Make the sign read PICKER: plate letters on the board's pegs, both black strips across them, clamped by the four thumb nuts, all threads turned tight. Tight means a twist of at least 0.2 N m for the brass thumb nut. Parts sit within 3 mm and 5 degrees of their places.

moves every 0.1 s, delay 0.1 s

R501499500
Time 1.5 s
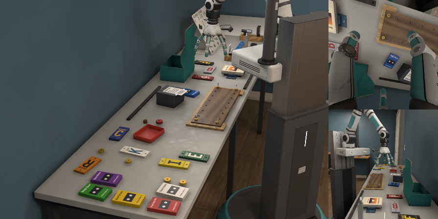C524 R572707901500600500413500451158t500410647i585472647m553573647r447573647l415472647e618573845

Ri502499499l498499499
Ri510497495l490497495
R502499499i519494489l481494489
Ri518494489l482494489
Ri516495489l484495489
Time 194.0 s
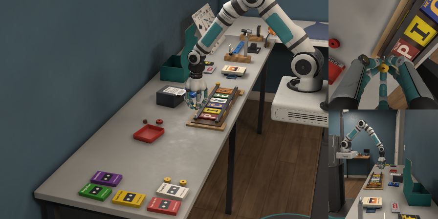C524 R542744796500600500571500430020t500482646i518495646m510514647r489515647l483495646e600604763

R502514500
R502517500
R501516500
R501513500
R502509500
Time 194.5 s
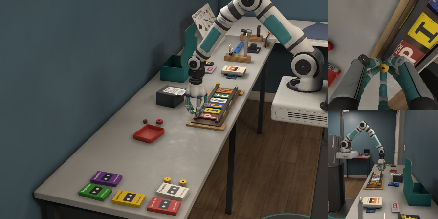C524 R542752796500600500571500430020t500482646i518495646m510514647r489515647l483495646e596608766

R502504500500500500500
hold
hold
R501499500
R501495501
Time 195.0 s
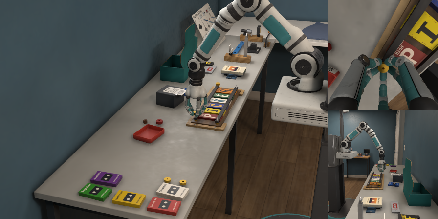C524 R542753796500600500571500430020t500482646i518495646m510514647r489515647l483494646e596608766

hold
hold
R502501500
R501503500
R501504500
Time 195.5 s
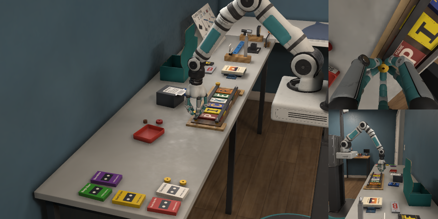C524 R543753796500600500571500430020t500482646i518495646m510514646r489515647l483494646e596608766

R501503500
Rt500511494i483510490
hold
hold
R501499500
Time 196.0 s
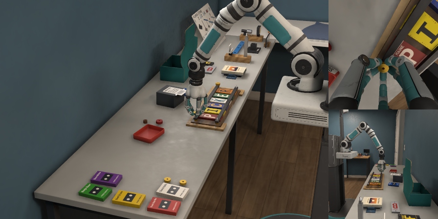C524 R543753796500600500571500430020t500482646i518495646m510514646r489515646l483495646e596609766

R500495500
hold
hold
R502501500
R501503500
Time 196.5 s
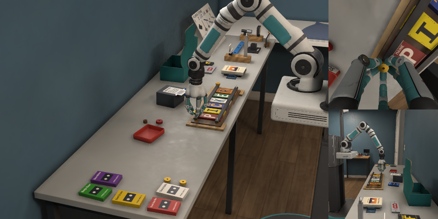C524 R542752796500600500571500430020t500482646i518495647m510514647r489515647l483495646e596608766

R501504500
R501503500
hold
hold
R502499499
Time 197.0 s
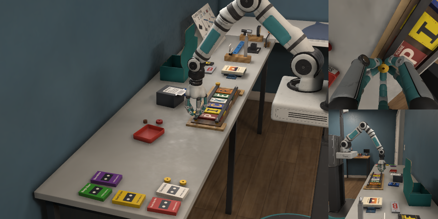C524 R542753796500600500571500430020t500482646i518495647m510514646r489515646l483495646e596609766

R503495499
hold
hold
R502501500
R501503500
